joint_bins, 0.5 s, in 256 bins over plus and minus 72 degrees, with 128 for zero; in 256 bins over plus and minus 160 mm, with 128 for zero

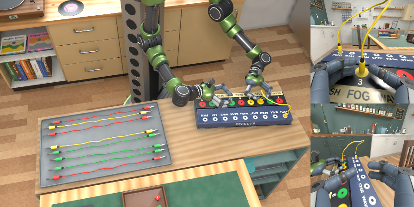R joints 36 -18 108 80 -92 -1, 488 -246 165, 95 28 -13, 29 -95 11, 23, tips 0 -20 130, 12 19 130, -12 20 130. L joints -13 19 48 87 -77 -20, 606 -101 63, 61 -78 -13, -79 -61 -6, 24, tips 0 21 130, 12 -20 131, -12 -22 131. Torso joints 617. Base. Camera 609 -1138 1269, -30 51 -81, 87 50 0

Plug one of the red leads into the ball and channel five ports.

128 128 128 128 128 128 45 128 128 128 128 128 128 128 128 128 140 107 167 122 115 145 45 128 128 128 128 129 128 128 130 128 128 128 128 128
